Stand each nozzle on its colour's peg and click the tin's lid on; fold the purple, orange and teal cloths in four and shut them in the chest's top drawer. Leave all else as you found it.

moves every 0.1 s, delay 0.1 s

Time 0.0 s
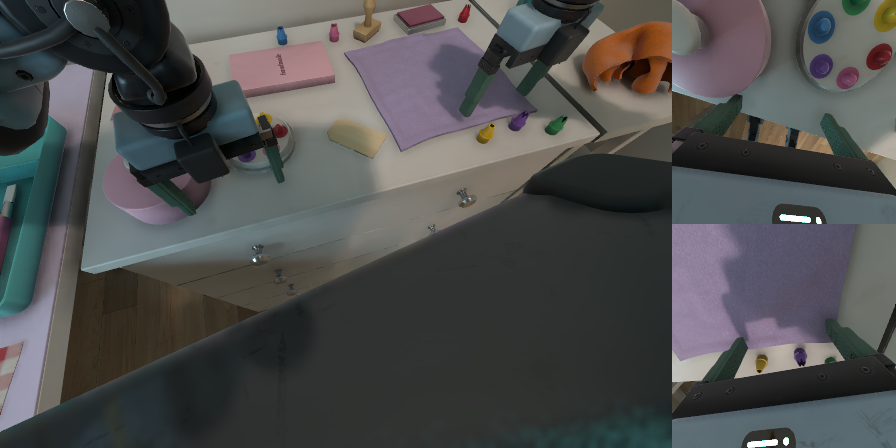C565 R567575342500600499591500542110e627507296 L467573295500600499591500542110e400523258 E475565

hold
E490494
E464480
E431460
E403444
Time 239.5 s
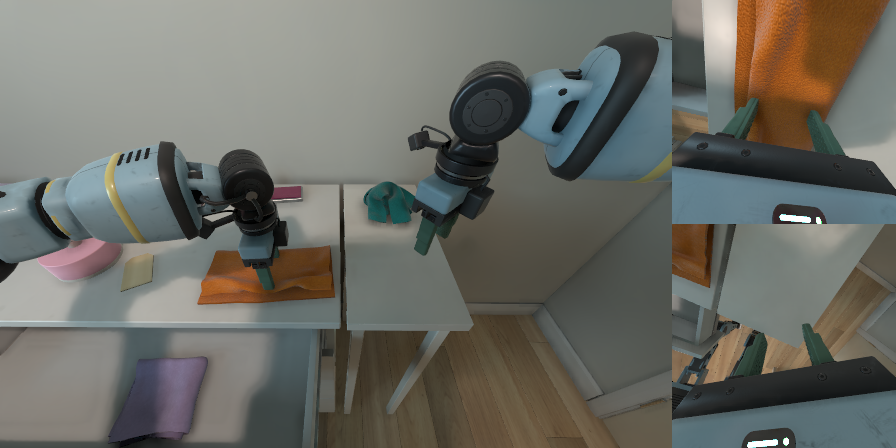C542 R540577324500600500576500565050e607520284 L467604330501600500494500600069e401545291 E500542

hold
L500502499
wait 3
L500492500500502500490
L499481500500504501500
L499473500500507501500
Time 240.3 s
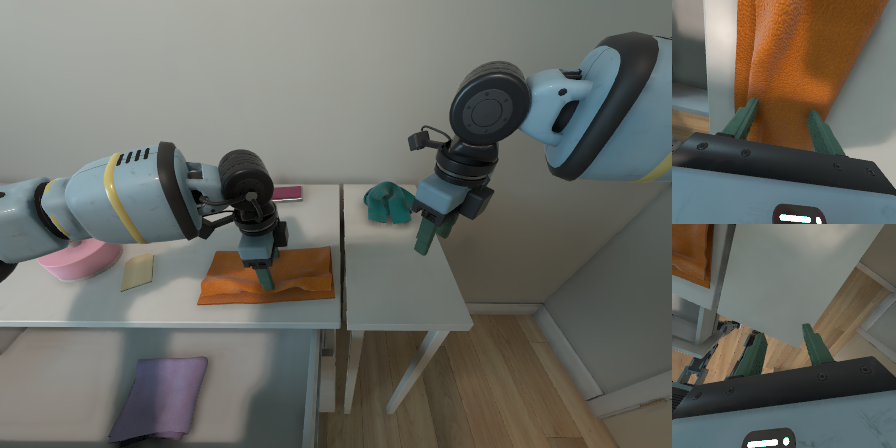C542 R540577324500600500576500565050e607520284 L467602329500600500496500600059e401543291 E500542

L498471500500510500500
L493479500500513500500
L489490500500516500500
R500500500 L487496500500518500500
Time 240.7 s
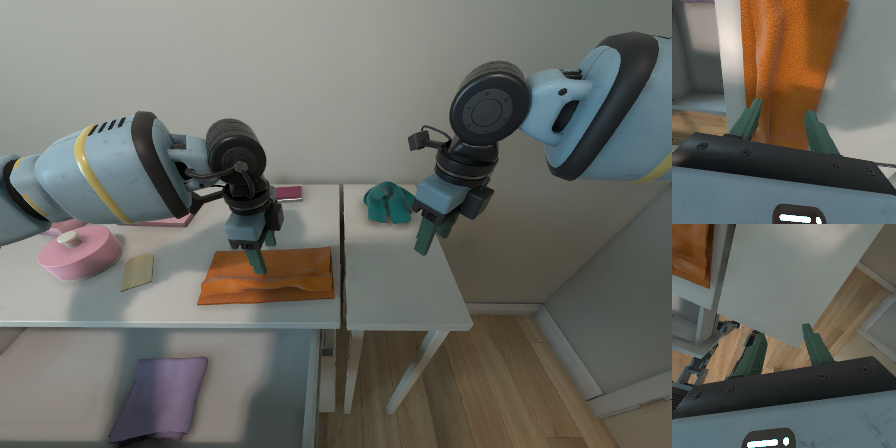C542 R540577324500600500576500565050e607520284 L465592329500600500513500599059e399539289 E500542

L487498500500518500500
L487498500500517501500
L487498499500517501500
L487498499500517500500
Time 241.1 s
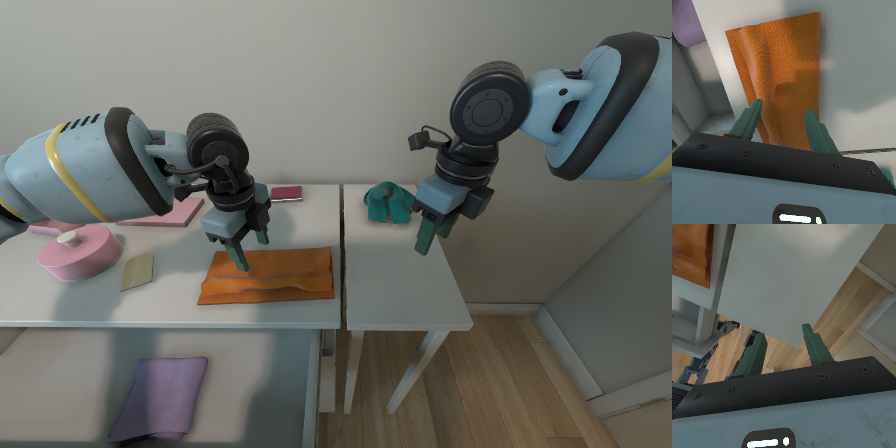C542 R541577324500600500576500565050e607520284 L460591329499600500539500592059e395539287 E500542

L487498500499517500500
L487498500499517500500
L487498500500517500500
L487498500500518500500e490497493
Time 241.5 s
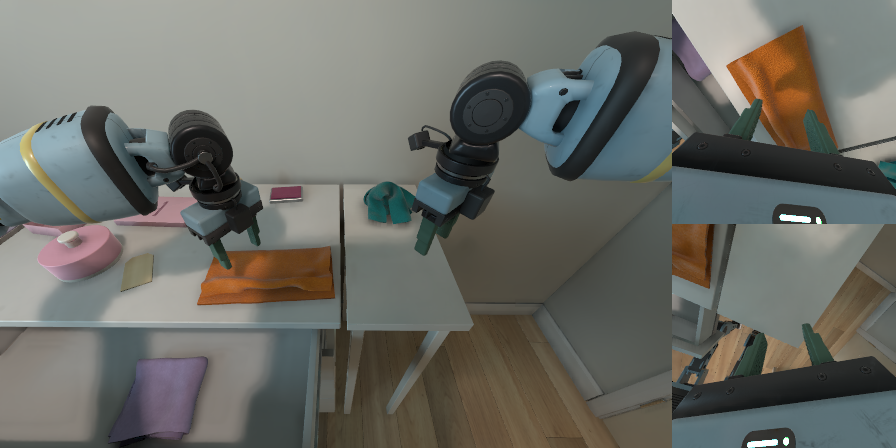C542 R541577324500600500576500565050e607520284 L454590329500600500561500579059e391540285 E500542

L487498500500517500500
L487498500500517500500
L487498499500517500500
L487498499500517500500
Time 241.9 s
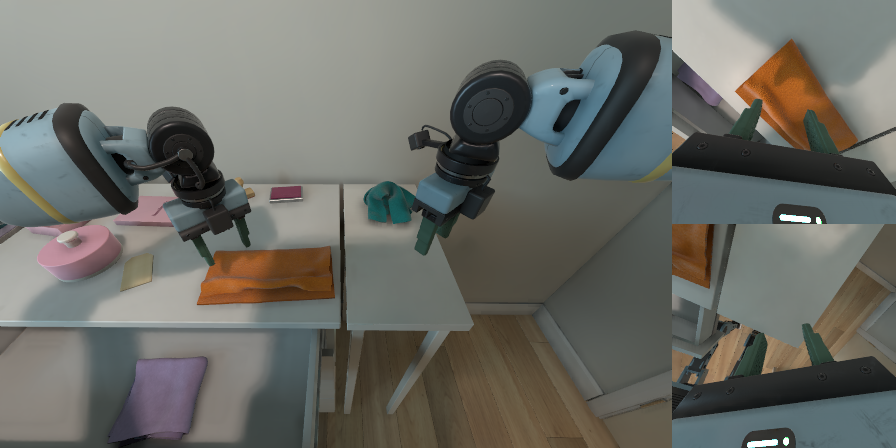C542 R541577324500600500576500565050e607520284 L448589329500600500579500561059e387539282 E500542

L487498500500518501500
L487498500500517501500
L488498500499517500500
L487498500499517500500
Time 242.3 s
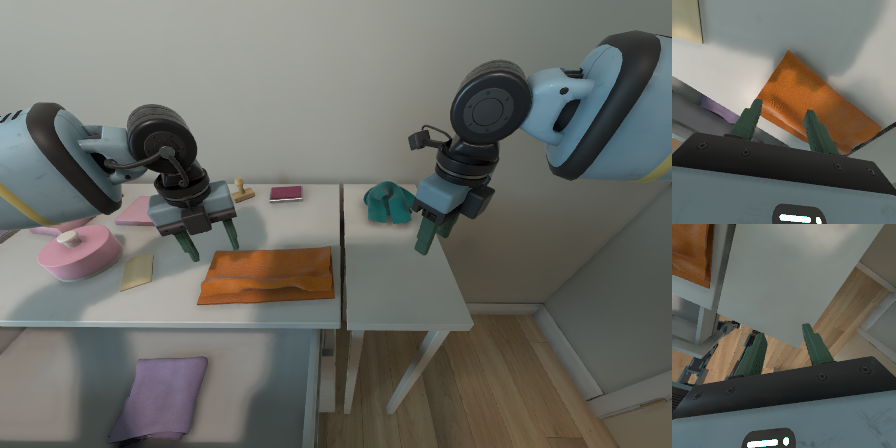C542 R541577324500600500576500565050e607520284 L443588329500600500593500538059e384539279 E500542

L487498500500517500500
L489498499500515500500
L490499499500513500500
L493499500500510500500
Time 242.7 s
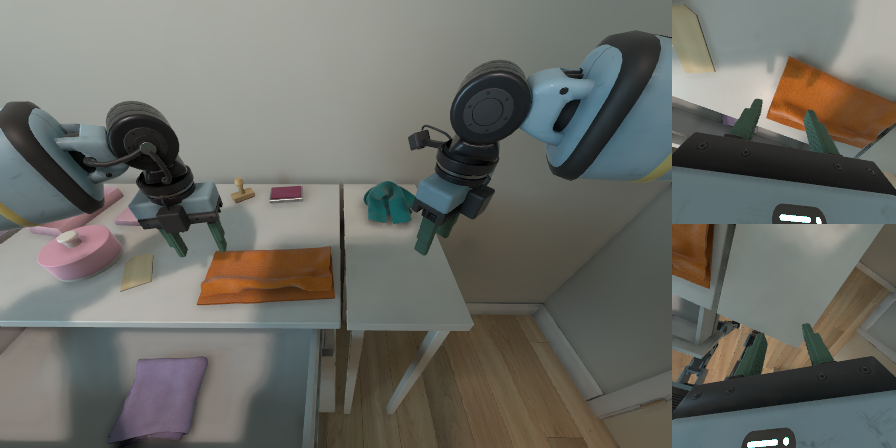C542 R541577324500600500576500565050e607520284 L438587328500600500599500515059e381540277 E500542

L495499500500507500500
L497499500500504500500
hold
hold
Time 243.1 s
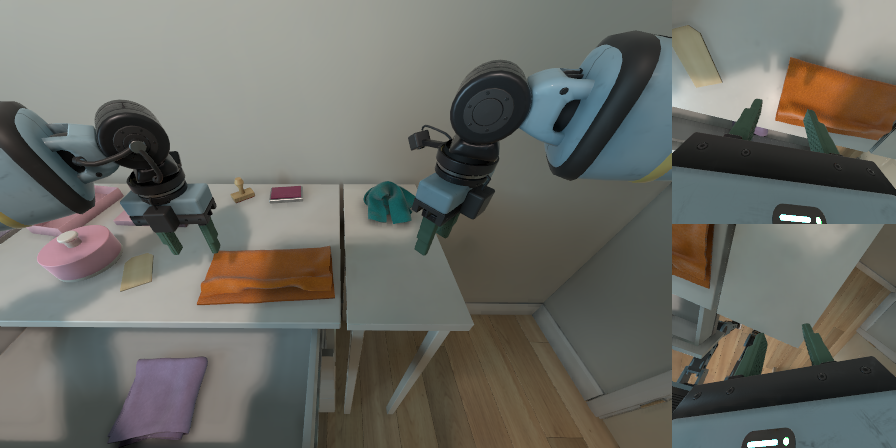C542 R541577324500600500576500565050e607520284 L436587328500600500600500505059e380540276 E500542

hold
R508500500500503500500e504496496 L502504500500500500486
R517500500499505500500 L505508501
R527500499500508500500 L507512501
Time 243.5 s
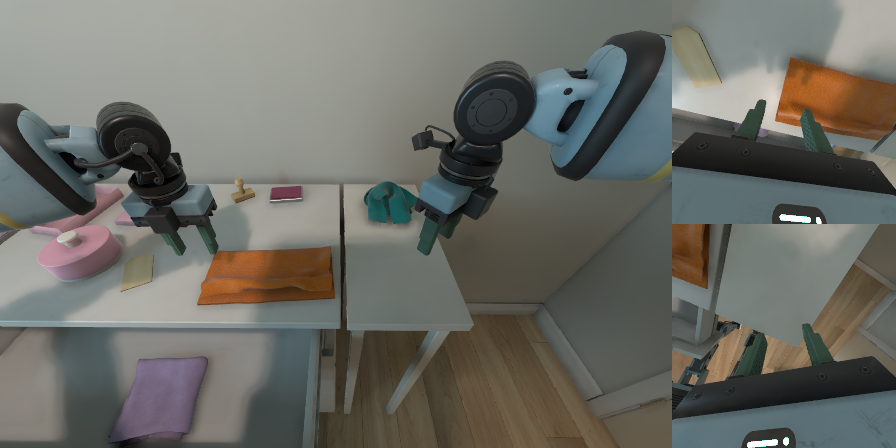C542 R544577324500600500578500562050e610520282 L437589329500600500600500505045e381541276 E500542

R533501499500509499500 L509514501500499501500
R535500500500510500500 L509515501
R535500500499510500500 L509516501
R535500499499510500500e519502482 L508516501e504503503
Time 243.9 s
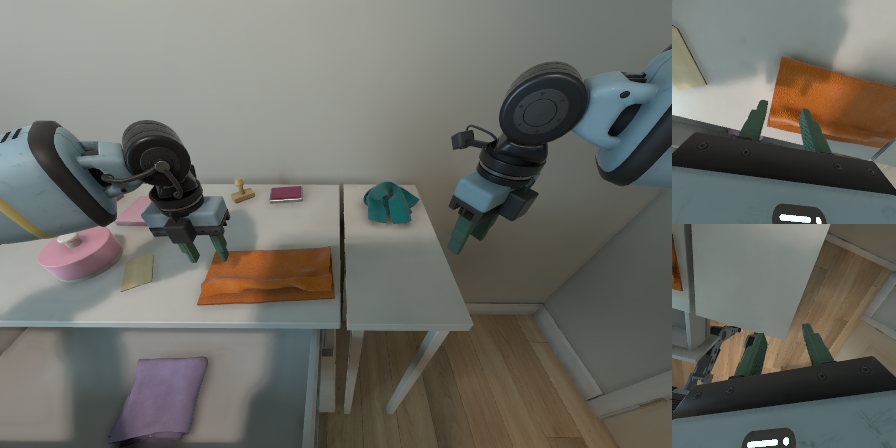C542 R558577324500600500587500550050e619522276 L440595329499600500600501506045e383543279 E500542

R534500499500510499500 L507516501
R531499499500509499500 L504514500
R527500500500508500500 L502514500
R521500500500506500500 L500511500
